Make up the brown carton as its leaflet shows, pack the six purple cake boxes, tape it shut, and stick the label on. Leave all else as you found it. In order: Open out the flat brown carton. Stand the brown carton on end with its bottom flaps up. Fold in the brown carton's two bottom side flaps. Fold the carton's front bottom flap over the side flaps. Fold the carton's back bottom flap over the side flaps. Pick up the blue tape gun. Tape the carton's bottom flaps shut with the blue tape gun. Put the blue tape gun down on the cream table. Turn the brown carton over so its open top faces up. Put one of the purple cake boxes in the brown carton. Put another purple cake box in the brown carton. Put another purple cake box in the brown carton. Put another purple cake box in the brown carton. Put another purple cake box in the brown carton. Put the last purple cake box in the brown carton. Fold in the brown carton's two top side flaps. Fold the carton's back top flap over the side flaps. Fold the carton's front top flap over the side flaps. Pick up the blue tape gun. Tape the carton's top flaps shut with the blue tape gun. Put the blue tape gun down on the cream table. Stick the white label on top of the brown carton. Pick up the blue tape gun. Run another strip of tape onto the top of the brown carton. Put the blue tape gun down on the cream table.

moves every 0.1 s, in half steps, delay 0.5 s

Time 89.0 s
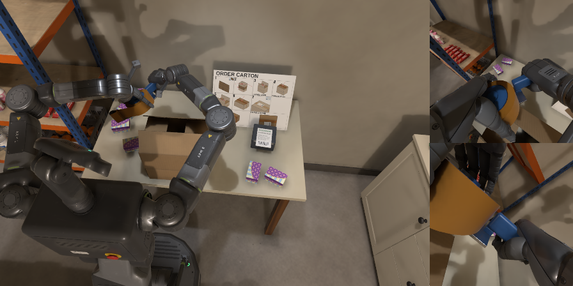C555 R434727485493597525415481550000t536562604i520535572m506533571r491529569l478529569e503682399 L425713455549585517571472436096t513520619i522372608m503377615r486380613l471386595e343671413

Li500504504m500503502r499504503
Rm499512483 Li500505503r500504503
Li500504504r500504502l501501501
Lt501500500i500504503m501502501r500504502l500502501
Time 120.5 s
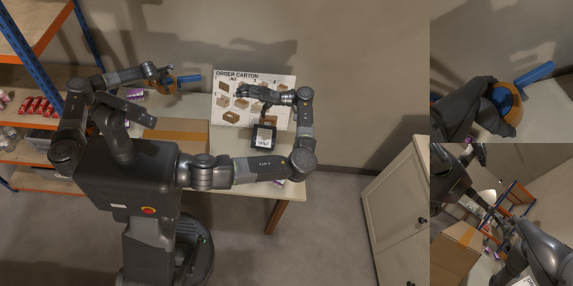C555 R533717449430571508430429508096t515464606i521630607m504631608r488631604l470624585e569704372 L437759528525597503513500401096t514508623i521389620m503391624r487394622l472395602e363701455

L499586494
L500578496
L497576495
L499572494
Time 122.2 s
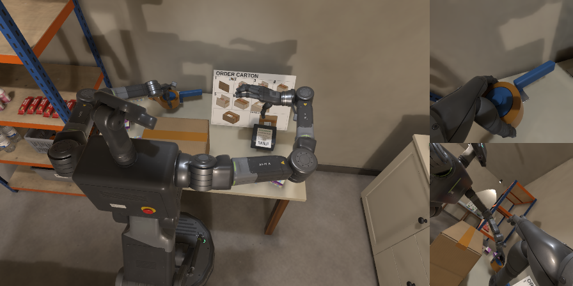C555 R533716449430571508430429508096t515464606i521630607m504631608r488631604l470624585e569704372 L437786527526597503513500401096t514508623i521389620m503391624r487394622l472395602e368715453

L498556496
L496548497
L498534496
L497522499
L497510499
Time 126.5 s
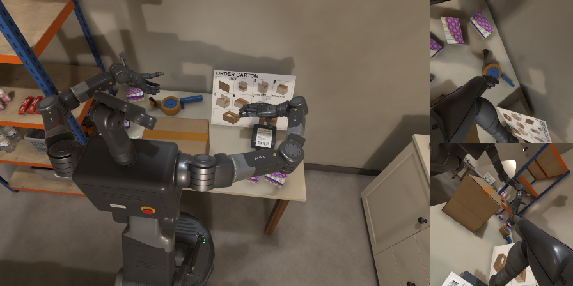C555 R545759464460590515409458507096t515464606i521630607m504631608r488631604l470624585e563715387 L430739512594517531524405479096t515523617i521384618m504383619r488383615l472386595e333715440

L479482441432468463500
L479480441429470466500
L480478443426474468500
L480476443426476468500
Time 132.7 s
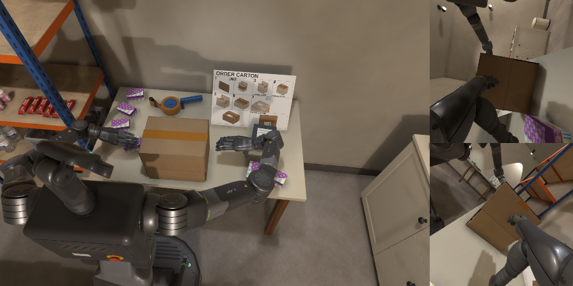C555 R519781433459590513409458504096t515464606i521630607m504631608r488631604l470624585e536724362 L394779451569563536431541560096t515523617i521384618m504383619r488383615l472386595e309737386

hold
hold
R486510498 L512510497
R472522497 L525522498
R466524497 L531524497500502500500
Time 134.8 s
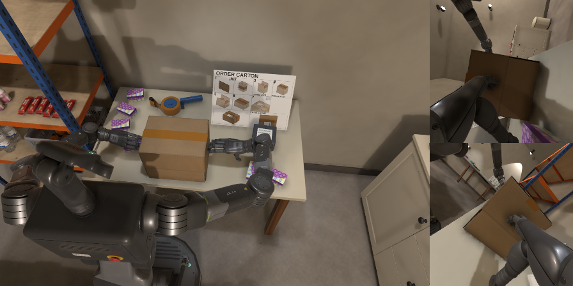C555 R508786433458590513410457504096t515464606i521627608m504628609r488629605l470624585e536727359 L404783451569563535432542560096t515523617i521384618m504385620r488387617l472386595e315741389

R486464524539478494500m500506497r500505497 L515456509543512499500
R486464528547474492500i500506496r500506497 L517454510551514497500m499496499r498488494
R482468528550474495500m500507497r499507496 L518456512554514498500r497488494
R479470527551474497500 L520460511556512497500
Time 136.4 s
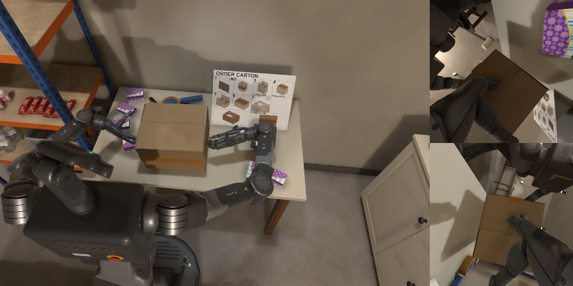C555 R506763449438538568427502432096t515464606i521630607m504635605r491633602l470624585e535727362 L408756456590499544460454579096t515523617i521384618m503382618r490375612l472386595e314739389

R478480499553494492500m500492505r493500501 L516490482552510490500r495507503
R479482496556494493500m500492505 L515492480554510489500m502496500
R479482492556494493500m500492505r496498502 L512492477553512487500l500499499
R478482490554492494500m500493505r496498502 L511494475552512488500
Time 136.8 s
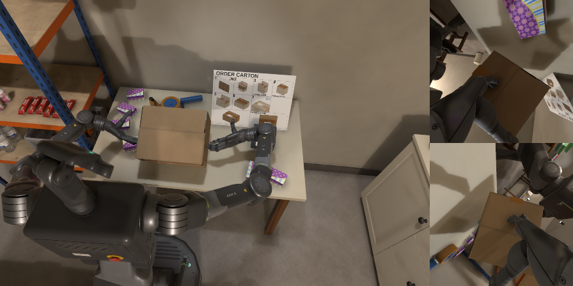C555 R504759450429512569436530429096t515464606i521630607m503638604r489636601l470624585e534729362 L410753455593480530465428560096t515523617i521384618m502385619r487379614l472386595e315741388

R478486486552492494500r497497503 L510496474552512488500m498499501r501500499l501499499
R479488483555492495500r498496503 L510498474553514487500m497500501r502498499l501500500
R480488480555490495500 L508500474553516487500m497502502r502497499
R480492478555488495500r500497502 L508506473553516487500m498503502r503498499
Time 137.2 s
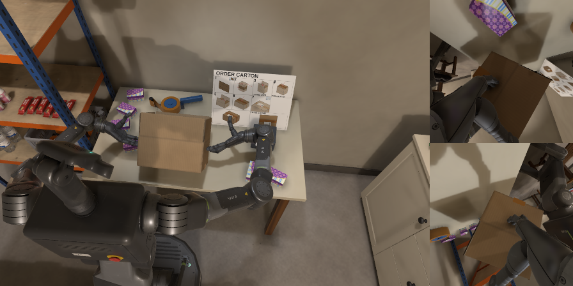C555 R501755448421489561447563443096t515464606i521630607m503631607r485637601l470624585e535731358 L411752450594468507467410528096t515523617i521384618m506382619r483385617l471386596e316745386

R481500476555488495500m499500502r503497502 L506514473553516487500m499505503l500499499
R480508474555488495500r504498500 L505520472553516486500
R481514471555488495500m499500502r504499500 L505526472553516486500m501506503l500499499
R481518471553488496500m499499502e496518480 L503532472552518488500
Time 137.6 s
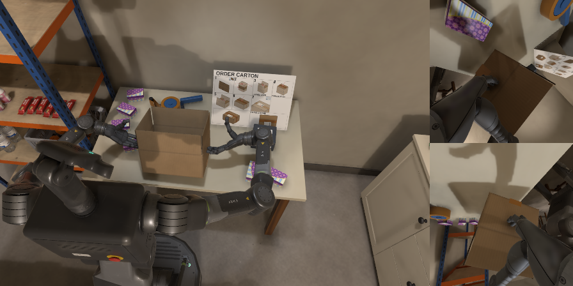C555 R499753444416476548455581462096t515464606i521630607m504628609r483634603l470624585e536732354 L411753446593466487466406501096t515523617i521384618m504379618r485384616l471387596e316747384

R482518475548488499500e494518485 L503530477545516489500
R484518479539488500500 L504528479539514489500
R486522482531492502500 L505530481531512491500m502501500
R485522487523494503500m501496503 L504528485523510492500
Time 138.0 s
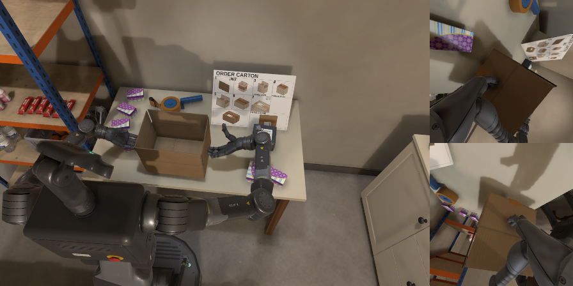C555 R497755437409468525466594496096t515464606i521630607m504631608r486630605l470624585e536735349 L410758440588472462459415466096t515523617i521384618m502383619r487383615l472388597e318752380

R486522493515496504500m501495503 L506524489i501502501m502500500
R488518497 L507520490i502503501m500498499
R488516499m501495503 L507516490500504496500i502504502
R488512497 L508512492m499497499
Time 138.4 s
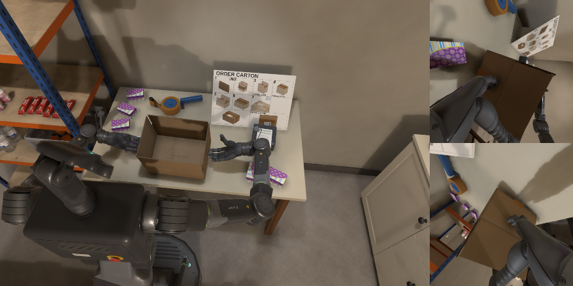C555 R496759433406468509469594517096t515464606i521630607m503632607r488631605l470624585e535737347 L409765437584481449453428449096t515523617i521382617m503385620r487383615l472388597e320754378

Rm501497503 L508504492i502504502
R488500499 L508500492500506496500i503504502m500499500
R488498499m501500502
Rm501501501
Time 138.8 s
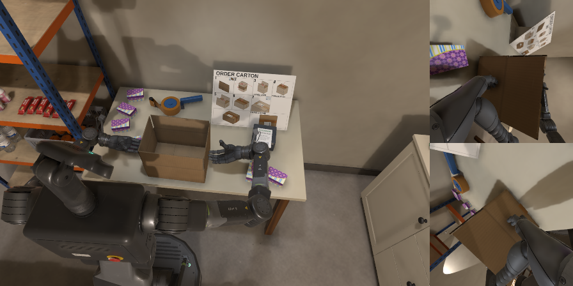C555 R496765432405468505470592525096t515464606i521630607m503630608r488631605l470624585e533740347 L409771436583484447451433444096t515523617i520382617m505384620r487383615l472388597e322757377

R490496498m501502501 L506494493t500497501i501504502m500503501r500502502l500501501
R507490497m501503501 L489486494i501502501m500502501
R525482493m500504500 L471480498t500490504i500505502m500504501
R542478492 L455478502t500483505i500507503m500505501r500501500
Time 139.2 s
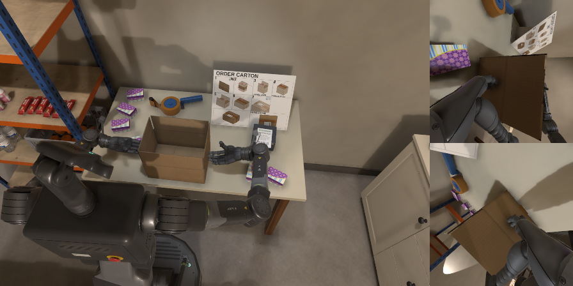C555 R496766432405468505470592525096t515464606i521630607m504627609r488631605l470624585e533741347 L409772436583484447451433444096t515523617i521384618m504383619r487383615l472387596e322757376

R543472490497500503500m499501498 L450474505501500502500t500482505i499508503m500505501
R528438483476506506500 L447444499503490523500t500507497i500497499m500499500
R509402476453512512500 L448410490508480542500t500509498i500496499m500498501
R499394468434516514500 L435398476511470559500t500514496i500495499m500497500
R498412461424516516500 L418410468512464567500i500498500
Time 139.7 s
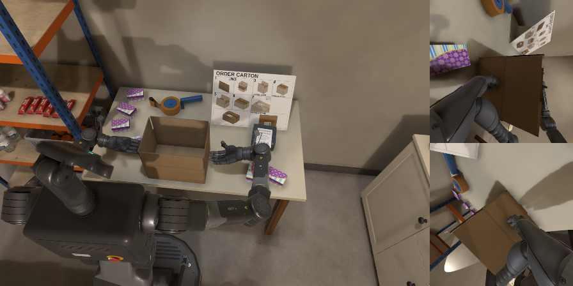C555 R499764431406466504468592525096t515464606i521630607m505630610r488631605l470624585e534739347 L405770436582483445449433445096t515516620i521387619m504386620r487385617l472388597e320756376

R499438463420518518500 L412420469512462571500
R500456465419518518500 L413424471512462571500
R501468467418518517500 L416428474512462571500
R502470469418518517500 L416430474514460572500
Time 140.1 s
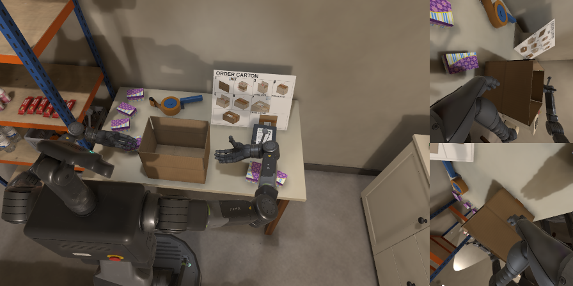C555 R505749428409463518464593505096t515464606i521630607m504631608r488631605l470624585e541729339 L395758436588503453470427439096t515515620i521387620m504387621r487385617l472388597e301742373

R502470469418516517500 L416430474516460572500
R500468471420514516500 L419432475515462570500e516452546
R499474478435510511500 L439448481511470554500e514454542
R500482489453508508500 L457464486507478541500e513460534
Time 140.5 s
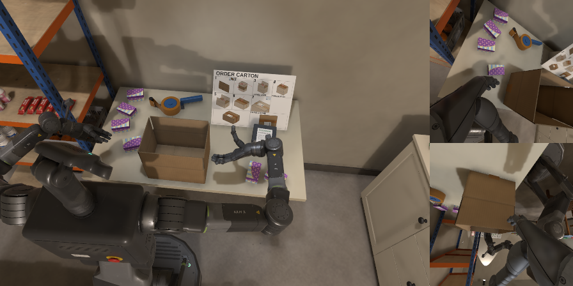C555 R505738422416470546452581465096t515464606i521630607m504631608r488631605l470624585e547717332 L379745431586546477520430431096t515520619i521386620m504386621r487385617l472388597e288724370

R500486496464506507500 L467474490505484531500e510458524
R500486496466506506500 L470476491504486529500e505440515
R500484496463506505500 L473478492503488527500e499422507
R499478498449510507500 L482484493503492516500e498444501
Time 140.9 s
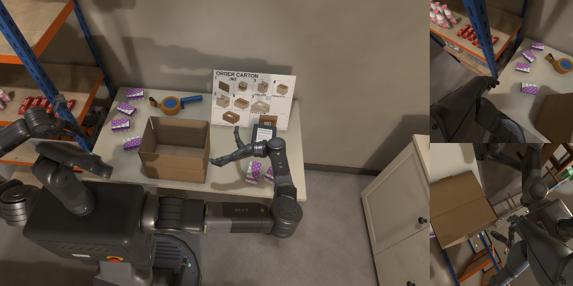C555 R506732416426499567437538432096t515464606i521630607m504631608r488631605l470624585e550700327 L358730426549587510572466440096t515520619i521386620m504386621r487385617l472388597e287708376

R500470500429512512500 Le498478501
R502468504418514512500
R501470508414514514500
R502468510415514511500
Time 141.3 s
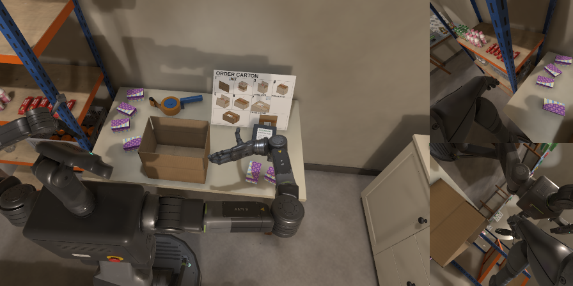C555 R506730415429513569433517428096t515464606i521630607m504631608r488631605l470624585e550699326 L351725424529594518584484448096t515520619i521386620m504386621r487385617l472388597e288700379

R502472510415512511500
R504472509415510511500 L498500501
R504472509415510511500
R505470511419510510500
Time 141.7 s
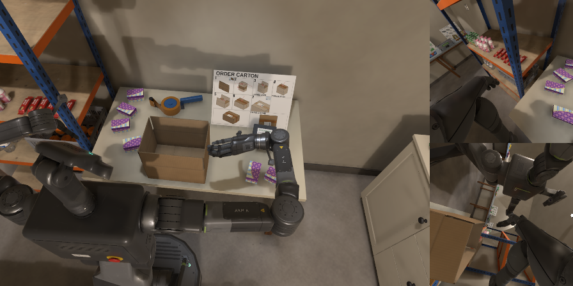C555 R507726414433544560427473437096t515464606i521630607m504631608r488631605l470624585e549704329 L348724423521596520587491451096t515520619i521386620m504386621r487385617l472388597e288693379

R502472510427510508500
R501482506454506505500
hold
hold
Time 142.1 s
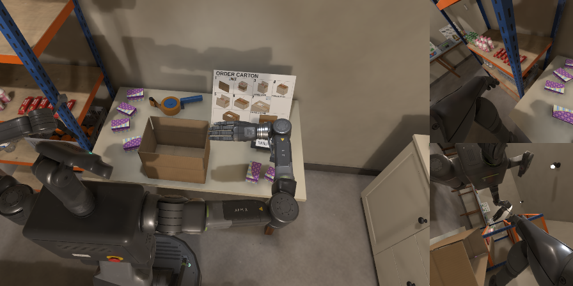C555 R508721415432565535427441466096t515464606i521630607m504631608r488631605l470624585e548709336 L349724423521596520587491451096t515520619i521386620m504386621r487385617l472388597e288693379

hold
hold
hold
L497500499
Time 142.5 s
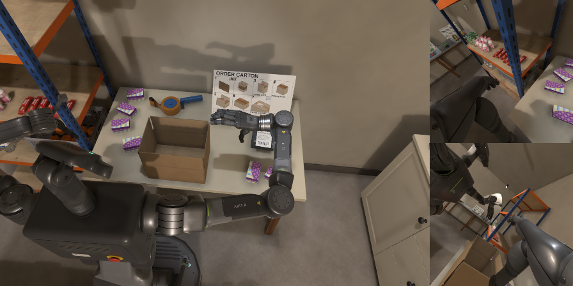C555 R509717416429571505430429504096t515464606i521630607m504631608r488631605l470624585e546712343 L348724424521596520587491451096t515520619i521386620m504386621r487385617l472388597e288693379

hold
hold
hold
B503499499
B513494497
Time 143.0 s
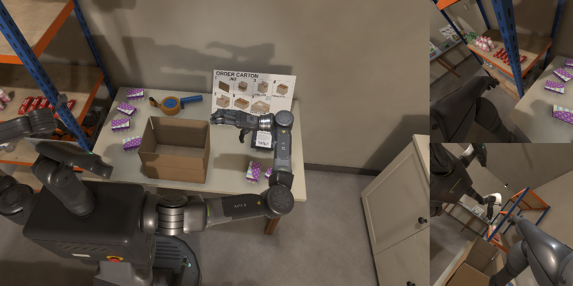C555 R509717416429571505430429504096t515464606i521630607m504631608r488631605l470624585e546712343 L348724424521596520587491451096t515520619i521386620m504386621r487385617l472388597e287693379

B527489495
B540483493
B549479491
R506504513498500501500 B553478490
B553478490
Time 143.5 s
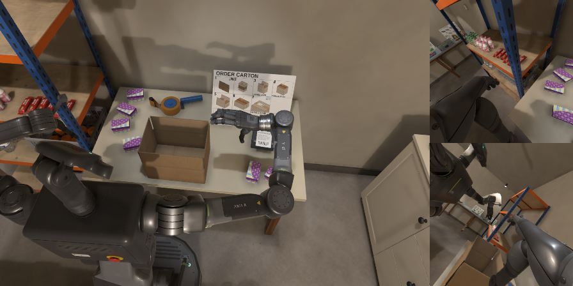C555 R509716416430571506429429504096t515464606i521630607m504631608r488631605l470624585e548712344 L349724424522595520586491450096t515520619i521386620m504386621r487385617l472388597e289693381

B548480491
B538484493
B527488495
B512494497
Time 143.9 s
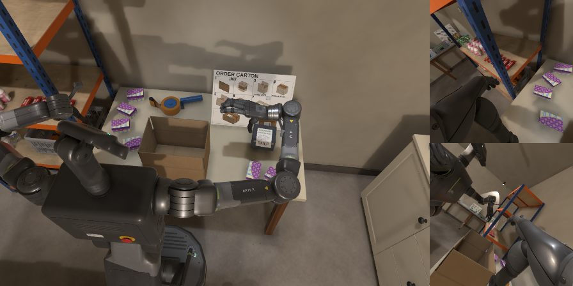C555 R522717435429571507430429506096t515464606i521630607m504631608r488631605l470624585e557712361 L362724447522596519585491448096t515520619i521386620m504386621r487385617l472388597e300694403

hold
hold
hold
hold
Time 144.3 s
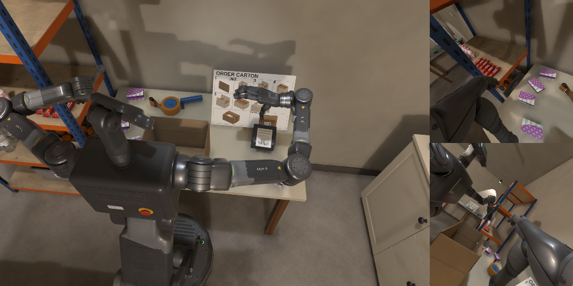C555 R532717449430571508430429508096t515464606i521630607m504631608r488631605l470624585e565711371 L373724464522596519584491446096t515520619i521386620m504386621r487385617l472388597e308693419

hold
hold
hold
hold
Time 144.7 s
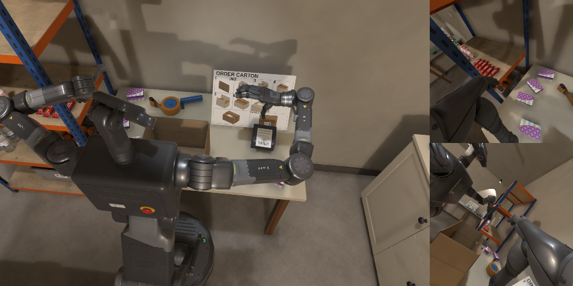C555 R533716447430571509430429508096t515464606i521630607m504631608r488631605l470624585e567711373 L373724463522596519584491446096t515520619i521386620m504386621r487385617l472388597e310693422

hold
hold
L488548504e486506480
L480598510e477522467
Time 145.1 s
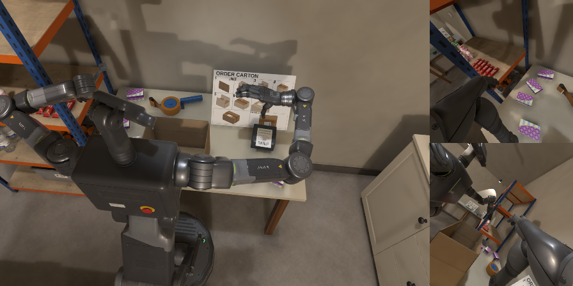C555 R533717449430571508430429508096t515464606i521630607m504631608r488631605l470624585e567711374 L374724465522596519584491446096t515520619i521386620m504386621r487385617l472388597e310693423

L477618525e485534474
L481606546e495536491
L485592573e507530510
L494578595
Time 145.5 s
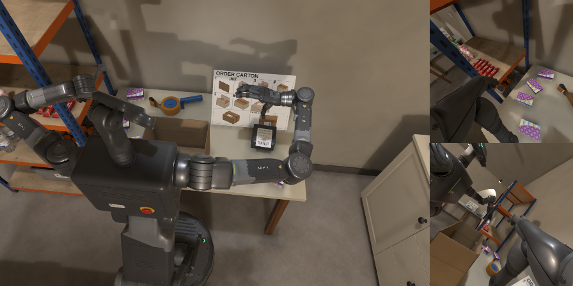C555 R533717449430571509430429508096t515464606i521630607m504631608r488631605l470624585e567711374 L373727465522596519584491446096t515520619i521386620m504386621r487385617l472388597e310694422

L501564607
L502554611
L501552614
L501550614
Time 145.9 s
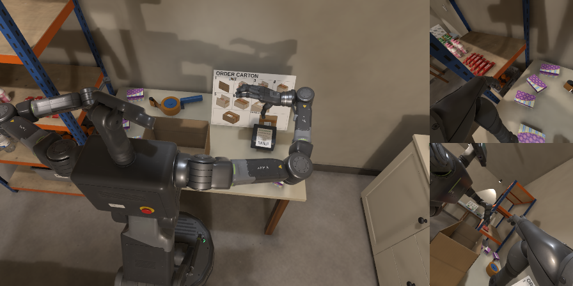C555 R533717449430571509430429508096t515464606i521630607m504631608r488631605l470624585e567711373 L369750474522596518584491446096t515520619i521386620m504386621r487385617l472388597e308701419

L501552609
L502554602
L502564589
L502566575
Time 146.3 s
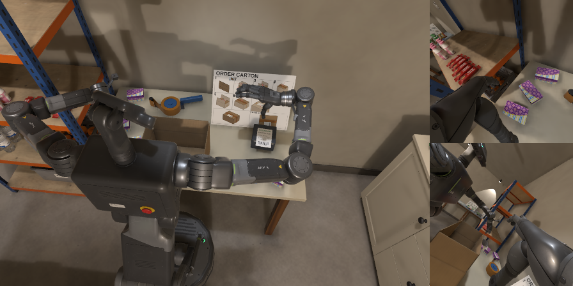C555 R533717449430571509430429508096t515464606i521630607m504631608r488631605l470624585e567711374 L370761494522596518584491446096t515520619i521386620m504386621r487385617l472388597e314705426

L500544545
hold
hold
hold
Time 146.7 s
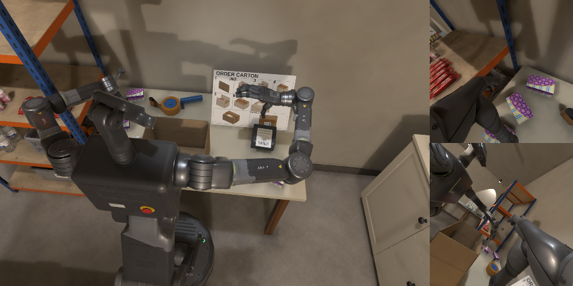C555 R533717449430571509430429508096t515464606i521630607m504631608r488631605l470624585e567711374 L370773516523596518584490446096t515520619i521386620m504386621r487385617l472388597e325710436

E501500
E518500
E547500
E578500
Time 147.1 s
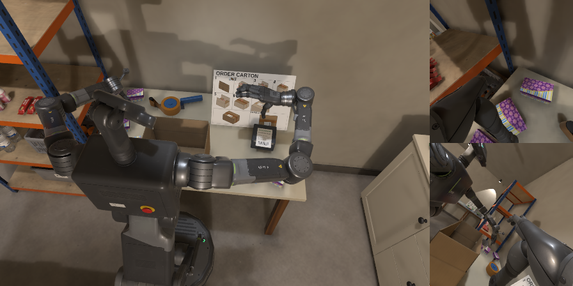C555 R533717449430571509430429508096t515464606i521630607m504631608r488631605l470624585e567711373 L371780524522596518584491446096t515520619i521386620m504386621r487385617l472388597e332714441

E595500
E592500
E567500
hold
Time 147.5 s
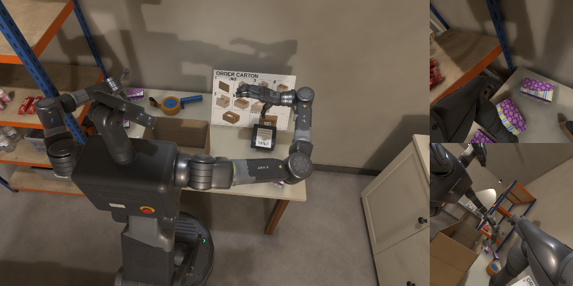C555 R533717449430571509430429508096t515464606i521630607m504631608r488631605l470624585e567711374 L371780524522596519584491446096t515520619i521386620m504386621r487385617l472388597e332714441

hold
hold
hold
hold
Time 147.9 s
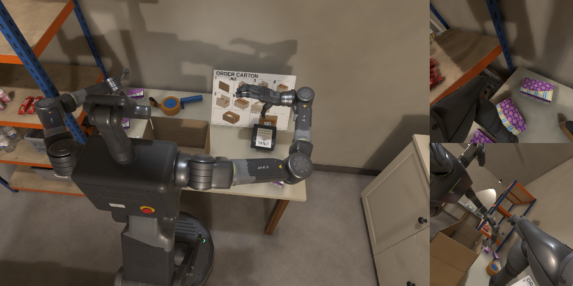C555 R533717449430571509430429508096t515464606i521630607m504631608r488631605l470624585e567711373 L371780524522596519584491446096t515520619i521386620m504386621r487385617l472388597e332714441

hold
L500504498500498500500
L506524494500494500500
L512546492500490500500
L512554492500490500500
L508548494500492500500
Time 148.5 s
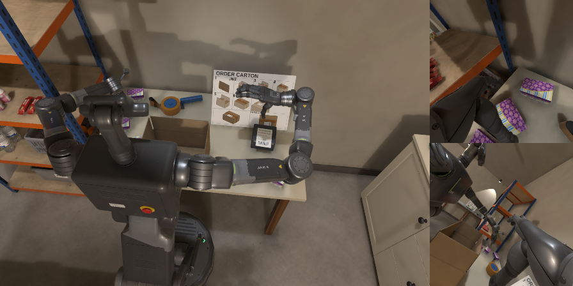C555 R533717449430571509430429508096t515464606i521630607m504631608r488631605l470624585e567711373 L371780524522596519584491446096t515520619i521386620m504386621r487385617l472388597e332714441

L502542496
L498538498
L498538498
L500536498
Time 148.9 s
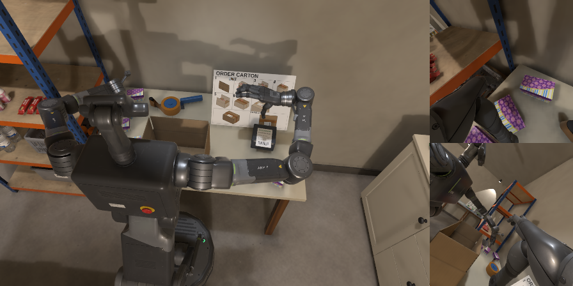C555 R533717449430571509430429508096t515464606i521630607m504631608r488631605l470624585e567712374 L373787523521596520586491450096t515520619i521386620m504386621r487385617l472388597e336718442

L498522498
hold
hold
hold
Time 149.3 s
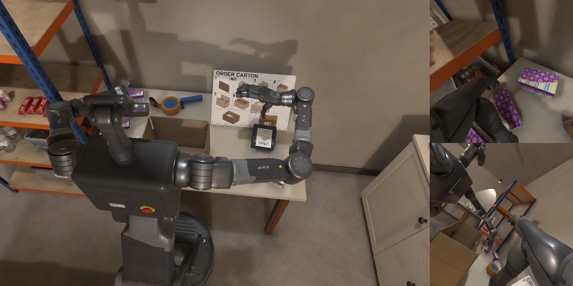C555 R533717449430571509430429508096t515464606i521630607m504631608r488631605l470624585e567711373 L373795523521596520588491453096t515520619i521386620m504386621r487385617l472388597e339722442

hold
Lt500497502i500506503m500503502r500502502l500508506
Lt500491504i500511505m500509504r500508505l500510506
Lt500488506i500514505m500512504r500512504l500508505
Lt500489504i500505502m500511502r500512503l500502501
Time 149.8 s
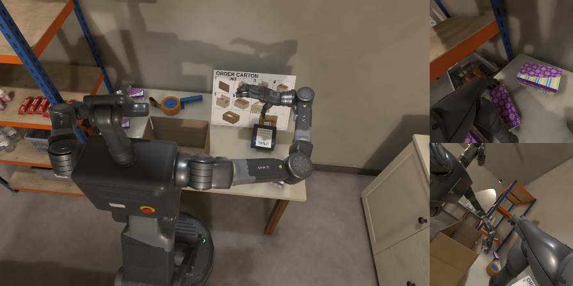C555 R533717449430571509430429508096t515464606i521630607m504631608r488631605l470624585e567711373 L373800523521596520588491453096t515520619i521386620m504386621r487385617l472388597e340724442

Li500502501m500503501r500504501l500499500
Lt500495501i500503500r500505500l500500501
Lt500487503i500511502m500502500r500506500l500505503
Lt500475505i500516503m500507500l500506503
Lt501466506i500516503m500508501
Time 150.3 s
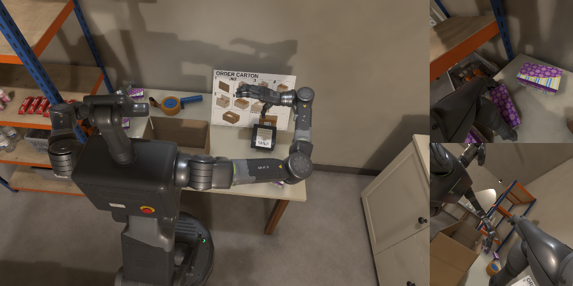C555 R533717449430571509430429508096t515464606i521630607m504631608r488631605l470624585e567711373 L374800523521596520588491453096t515512623i521398625m504398625r487397621l472398603e340724442

Lt501470505i500514503r500504501
Lt500475503i500514502m500505500r500505501
Lt500477503
Lt499477503r500504501
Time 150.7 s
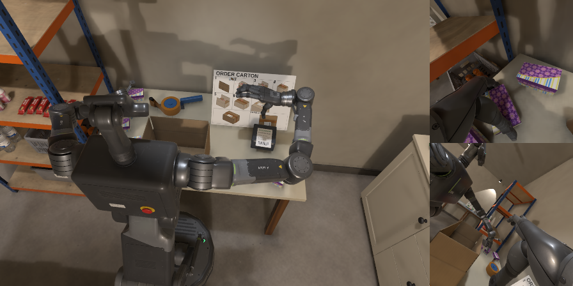C555 R533717449430571509430429508096t515464606i521630607m504631608r488631605l470624585e567712374 L374800523521596520588490453096t515511623i521400625m504400625r487401621l472401605e340724442

L498498498t499481503i500510502m500503500
L498482498t499484503i500508502m500502501
L498462498t499487503i500507502r500502500
L498430500t500488503
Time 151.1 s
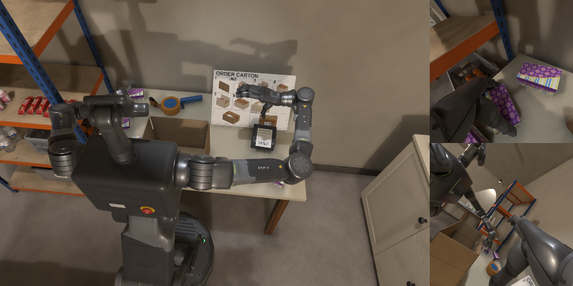C555 R533717449430571509430429508096t515464606i521630607m504631608r488631605l470624585e567712374 L374800523521596520588491453092t515508624i521401625m504401625r487401622l472403606e340724442

L498406496t500484503i500510502m500503500
L504390486500502498500t500477504i499513502m500504500r501504500
L509382474498506498500t500475504i499514502
L511382466498508498500
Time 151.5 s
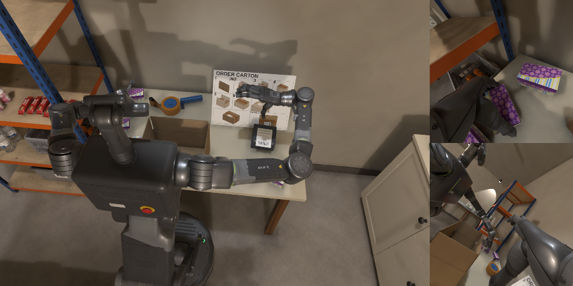C555 R533717449430571509430429508096t515464606i521630607m504631608r488631605l470624585e567712374 L373798523521596520588491453093t515508624i521400625m504400626r487401622l472403606e340724442

L511380464498508500500t500478503m500505500r500505501
L513384462498508500500
L517386457496510498500t500481503i500512502e478446491
L526402439496514498500t500483503i500510502m500503500
